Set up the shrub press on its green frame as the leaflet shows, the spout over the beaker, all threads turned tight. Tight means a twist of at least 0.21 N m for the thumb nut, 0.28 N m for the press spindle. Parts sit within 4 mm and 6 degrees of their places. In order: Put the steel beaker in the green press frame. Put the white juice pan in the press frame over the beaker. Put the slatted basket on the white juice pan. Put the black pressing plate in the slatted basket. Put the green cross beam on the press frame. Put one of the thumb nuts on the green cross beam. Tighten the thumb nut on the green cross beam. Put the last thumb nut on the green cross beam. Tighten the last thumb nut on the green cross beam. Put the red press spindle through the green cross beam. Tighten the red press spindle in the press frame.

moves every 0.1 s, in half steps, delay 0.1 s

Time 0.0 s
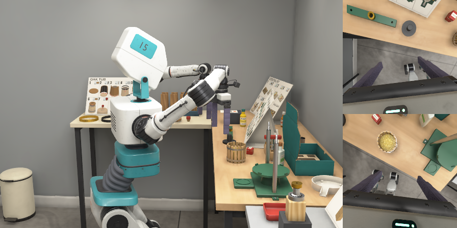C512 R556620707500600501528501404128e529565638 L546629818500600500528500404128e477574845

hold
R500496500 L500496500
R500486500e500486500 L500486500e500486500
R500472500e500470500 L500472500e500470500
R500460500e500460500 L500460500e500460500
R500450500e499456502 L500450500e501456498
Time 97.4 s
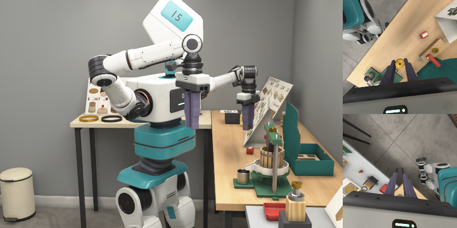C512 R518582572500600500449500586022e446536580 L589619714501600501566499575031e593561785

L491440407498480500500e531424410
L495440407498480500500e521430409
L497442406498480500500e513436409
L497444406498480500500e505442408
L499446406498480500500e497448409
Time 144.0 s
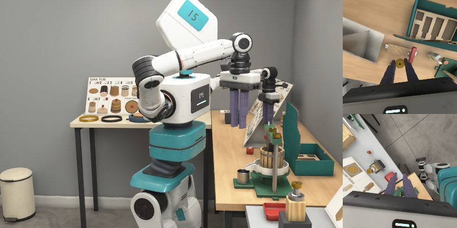C512 R555582573500600500433500574022e484536566 L621624749500600500543500410031e578573806

L505438416500428500500e555438453
L507442417498428499500e548436449
L506444419498426499500e542442447
L504450420498426499500e539446442
L503454422498428499500e533448441
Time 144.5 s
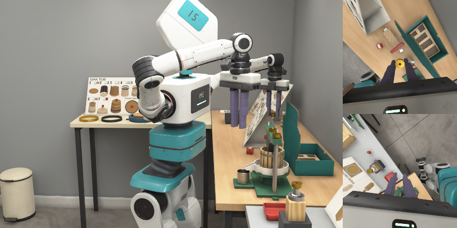C512 R555582573500600500433500574022e484536566 L622607726500600500591500458031e592556790

L503456424498428499500e527450441
L500460427498428499500e521452441
L499464431500428500500e516454442
L498466435500428500500e511458445
L495470438498426499500e506460448
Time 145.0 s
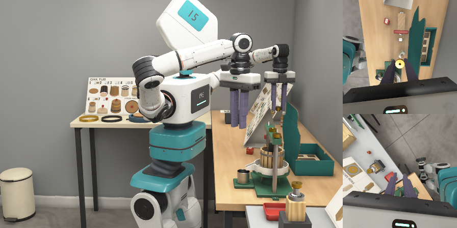C512 R555582573500600500433500574022e484536566 L622596707500600500597500524031e597543774

L491474443498426499500
L488474447498428499500
L486478453500428500500
L485482456500428500500
L482484460500428500500e486466467
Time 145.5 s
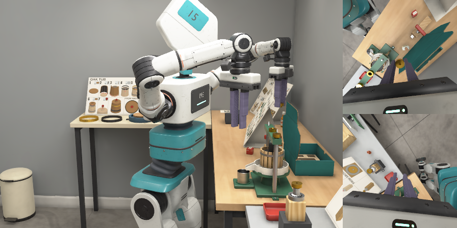C512 R555582573500600500433500574022e484536566 L619590692500600500559500580031e597534762

L479486465501428498500
L476490468501428498500
L475494470498428499500
L475496472498428501500
L472500475499428502500
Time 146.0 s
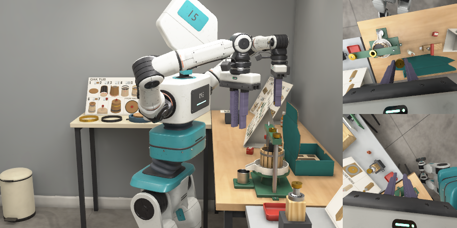C512 R555582573500600500433500574022e484536566 L613587683501600500495500600031e593527755

L471508479500428500500e478472481
L468514481500428500500e475472485
L471522486500436500500
L474530489500446500500
L483536493500462500500
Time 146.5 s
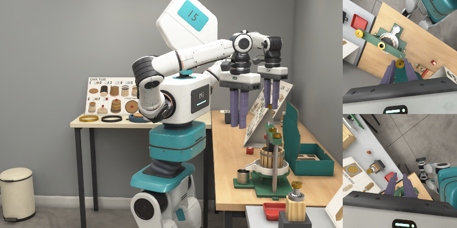C512 R555582573500600500433500574022e484536566 L605591678501600500437500577031e588521751

L490534497500478500500
L496522501
hold
L500500500
hold
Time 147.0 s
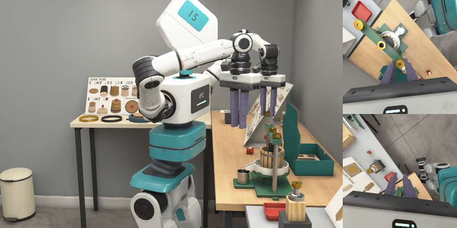C512 R555582573500600500433500574022e484536566 L603597677501600500426500567031e588521750

L502502501
L508516508
L514530516
L511528513
L505518505
L500514500
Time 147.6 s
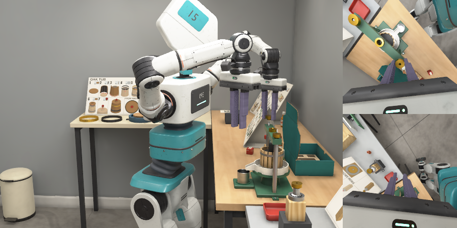C512 R555582573500600500433500574022e484536566 L605602679501600500426500567031e590523752

L499516498
L500516500
L500514500
L500510500
hold
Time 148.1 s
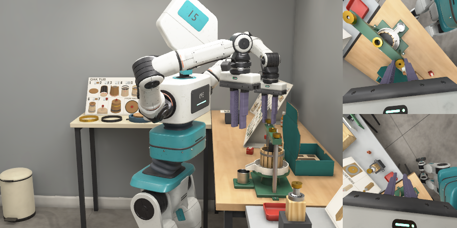C512 R555582573500600500433500574022e484536566 L605606679501600500426500567031e591524751

hold
L502502501500542500500
L502502501500586500500
L502502501500602500500e521524508
L502502501500604500500
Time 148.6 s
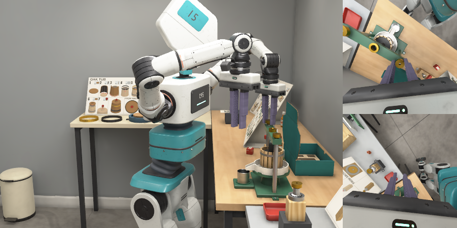C512 R555582573500600500433500574022e484536566 L605606679501600500459500591031e594527753

L502502501500604500500
L502502501500604500500
L500502500500604500500
L501502498500604500500e514522502
L501502498500604500500
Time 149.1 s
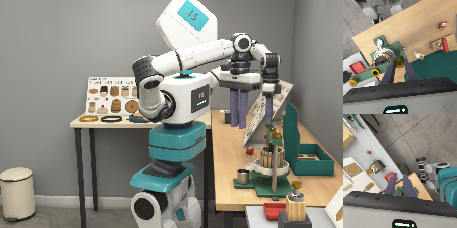C512 R555582573500600500433500574022e484536566 L605606679501600500552500585031e600535754

L501502498500604500500
L501502498500604500500
L501502498500604500500e513520499
L501502498500604500500
L501502498500604500500
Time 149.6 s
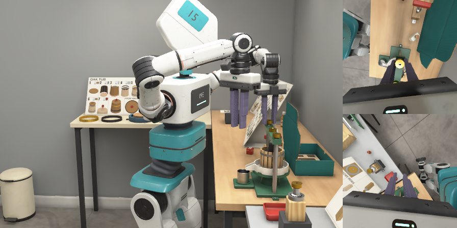C512 R555582573500600500433500574022e484536566 L605606679500600500600500504031e603541755

L499502498500604500500
L499502498500604500500e509518498
L498502499500604500500
L498502499500604500500
L498502499500604500500e509518496
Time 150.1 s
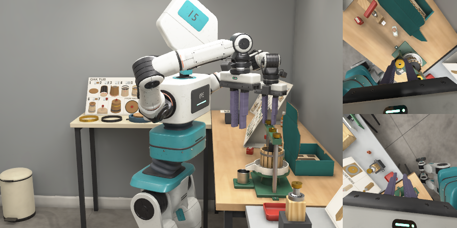C512 R555582573500600500433500574022e484536566 L605606679500600500559500420031e606547754

L498502499500604500500
L498502499500604500500
L498502499499602502500e505514495
L498502499499602502500
L498502499500604500500
